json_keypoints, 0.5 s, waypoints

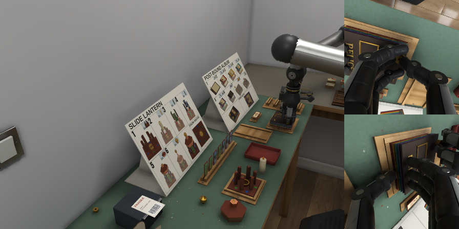R 441 -106 37, 1 71 -71, 0 71 71, 17, tips 0 -18 145, 23 16 146, 0 17 147, -23 17 147. L 411 11 57, 0 1 -100, -20 98 1, 4, tips 0 5 140, 23 1 141, 0 -17 147, -23 -1 141. Base. Camera 214 1349 785, 47 -75 -47, -86 -51 -5
{"right": {"points": [439.1, -190.4, 121.6, 440.6, -118.7, 23.6, 440.7, -92.4, 50.0], "thumb": [0.0, -18.0, 144.9], "index": [23.0, 16.4, 145.9], "middle": [0.0, 16.9, 146.7], "ring": [-23.0, 16.8, 146.8]}, "left": {"points": [411.3, 9.9, 177.1, 409.1, 22.6, 57.2, 413.9, -1.2, 57.0], "thumb": [0.0, 4.7, 139.6], "index": [23.0, 1.2, 140.8], "middle": [0.0, -17.3, 146.9], "ring": [-23.0, -0.5, 140.9]}, "base": [0.0, 0.0, 0.000]}

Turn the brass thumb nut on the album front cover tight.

{"right": {"points": [439.2, -190.7, 119.5, 440.3, -119.1, 21.5, 440.5, -93.0, 47.4], "thumb": [0.0, -18.4, 145.0], "index": [23.0, 14.2, 144.9], "middle": [0.0, 16.5, 146.4], "ring": [-23.0, 15.9, 145.8]}, "left": {"points": [412.2, 8.5, 174.8, 420.0, 14.3, 54.8, 403.7, 2.7, 54.9], "thumb": [0.0, -0.6, 137.7], "index": [23.0, -3.0, 143.3], "middle": [0.0, -5.2, 143.2], "ring": [-23.0, -4.8, 143.4]}, "base": [-0.1, 0.4, 0.000]}
